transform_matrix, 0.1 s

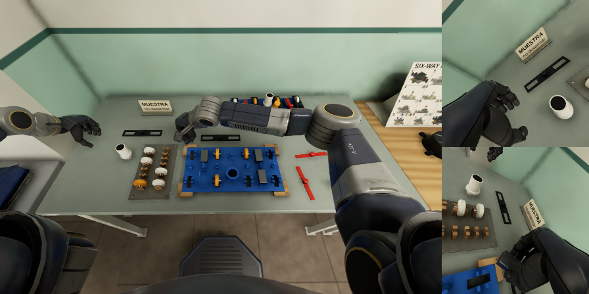R 518 134 929, 6 2 -100, 64 77 6, 23, tips 16 26 124, 21 64 126, 4 63 125, -13 62 122, -27 60 109. L 484 478 959, 0 0 -100, -100 3 0, 40, tips 15 -19 124, 21 -74 126, 4 -74 126, -13 -75 121, -27 -77 110. Base. Head 0 55. Camera 106 3 1446, 57 0 -82, 0 -100 0
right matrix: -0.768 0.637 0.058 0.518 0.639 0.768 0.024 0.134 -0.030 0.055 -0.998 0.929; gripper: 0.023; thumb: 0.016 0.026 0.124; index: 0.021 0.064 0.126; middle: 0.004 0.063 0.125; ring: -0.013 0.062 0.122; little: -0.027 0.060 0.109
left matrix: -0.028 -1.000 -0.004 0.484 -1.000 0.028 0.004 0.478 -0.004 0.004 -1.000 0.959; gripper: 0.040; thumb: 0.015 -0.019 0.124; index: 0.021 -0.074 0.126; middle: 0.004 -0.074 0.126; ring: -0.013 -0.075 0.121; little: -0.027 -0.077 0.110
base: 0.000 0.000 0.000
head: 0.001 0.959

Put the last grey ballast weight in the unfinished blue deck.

right matrix: -0.914 0.399 0.071 0.462 0.404 0.912 0.067 0.110 -0.037 0.090 -0.995 0.931; gripper: 0.008; thumb: 0.017 0.048 0.118; index: 0.020 0.051 0.121; middle: 0.004 0.059 0.123; ring: -0.012 0.058 0.121
left matrix: -0.028 -1.000 -0.004 0.484 -1.000 0.028 0.005 0.478 -0.005 0.004 -1.000 0.959; gripper: 0.041; ring: -0.013 -0.074 0.121
head: 0.000 0.958
